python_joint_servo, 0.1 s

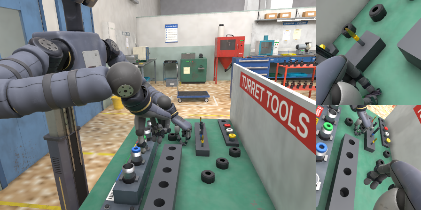R joints 50 71 -47 99 108 -74 -55, 479 -327 230, 0 0 -100, 26 96 0, 52, tips 15 13 125, 23 80 125, 6 80 126, -10 41 66, -21 39 59. L joints 29 33 -59 104 13 -67 52, 502 103 15, 1 0 -100, -98 18 -1, 0, tips 15 -35 124, 16 -56 126, 6 -44 65, -9 -41 57, -21 -40 52. Torso joints 811. Base. Camera 646 -811 494, -27 92 -29, 96 27 -4
right.servo_j([0.875, 1.233, -0.818, 1.721, 1.890, -1.293, -0.956])
right.gripper.move(0.052)
right.move_thumb(0.015, 0.013, 0.125)
right.move_index(0.023, 0.080, 0.125)
right.move_middle(0.006, 0.080, 0.126)
right.move_ring(-0.010, 0.041, 0.066)
right.move_little(-0.021, 0.039, 0.059)
left.servo_j([0.502, 0.569, -1.027, 1.819, 0.221, -1.161, 0.901])
left.gripper.move(0.000)
left.move_thumb(0.015, -0.035, 0.124)
left.move_index(0.016, -0.056, 0.126)
left.move_middle(0.006, -0.044, 0.065)
left.move_ring(-0.009, -0.041, 0.057)
left.move_little(-0.021, -0.040, 0.052)
torso.move(0.811)
base.move(0.000, 0.000, 0.000)

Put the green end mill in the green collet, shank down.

right.servo_j([0.875, 1.232, -0.818, 1.720, 1.890, -1.293, -0.956])
right.move_thumb(0.015, 0.014, 0.125)
left.servo_j([0.474, 0.500, -1.013, 1.820, 0.130, -1.272, 1.008])
left.move_thumb(0.018, -0.047, 0.120)
left.move_index(0.018, -0.044, 0.122)
left.move_middle(0.006, -0.045, 0.063)
left.move_ring(-0.010, -0.042, 0.056)
left.move_little(-0.021, -0.041, 0.051)
